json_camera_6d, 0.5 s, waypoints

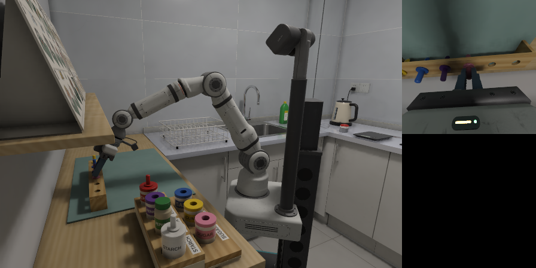R -393 142 872, -45 89 -1, 44 22 -87, 11. Base. Camera 435, 0 -97 -24
{"arm": {"position": [-0.393, 0.142, 0.872], "rotation": [0.774, 0.399, 0.492, 0.441, 0.219, -0.871], "gripper": 0.011}, "base": [0.000, 0.000, 0.000]}

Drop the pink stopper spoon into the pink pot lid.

{"arm": {"position": [-0.378, 0.052, 0.839], "rotation": [0.774, 0.399, 0.492, 0.440, 0.219, -0.871], "gripper": 0.000}, "base": [0.000, 0.000, 0.000]}
